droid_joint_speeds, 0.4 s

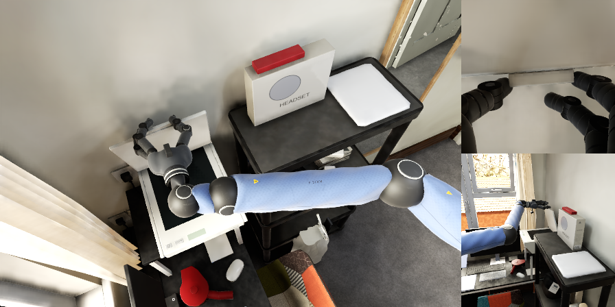R joints 87 -16 -81 63 3 -78 -4, 1017 450 422, 100 1 -9, 0 99 14, 57, tips 0 -44 176, 15 51 178, -15 19 175. Torso joints 867. Camera 436 393 1080, 52 -12 -84, -38 -92 -10

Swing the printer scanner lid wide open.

[0.00, 0.01, -0.01, 0.02, 0.01, 0.01, 0.01, 0.73, 0.000, -0.015, 0.005, 0.000, 0.008, 0.003, 0.000, 0.010, 0.002, 0.000]
